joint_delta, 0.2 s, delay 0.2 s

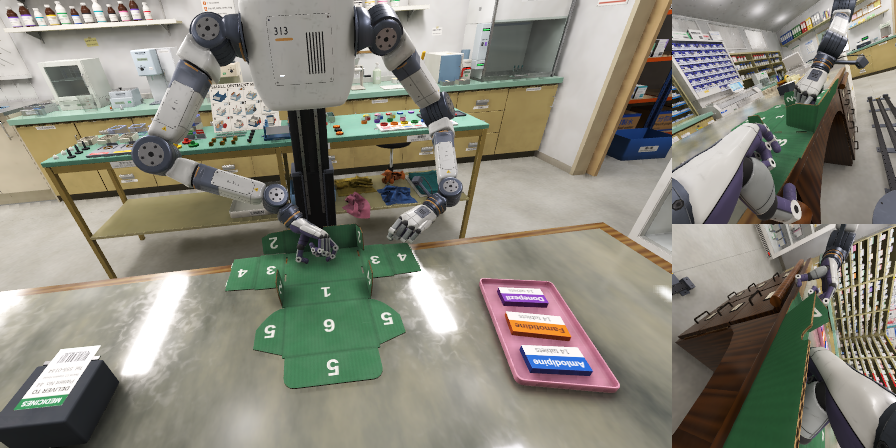R joints 31 35 -98 103 -20 -35 23, 350 -17 2, 53 -3 -85, 9 100 2, 31, tips 14 15 107, 16 78 107, 7 44 74, -10 40 66, -21 39 59. L joints -23 42 -14 90 -61 47 90, 296 223 16, 0 -52 -86, -60 68 -41, 31, tips 16 -15 107, 16 -78 108, 6 -44 74, -10 -40 66, -22 -39 60. Torso joints 862. Base. Camera 1041 -15 569, -84 7 -53, 12 99 -5

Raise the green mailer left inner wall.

R481498514471471531523503t512497501i500500500m500500499r500500500l501500500 L526481485452499516476501t500499500i500500500m500500500r500500500l500500500 T499 B500500500
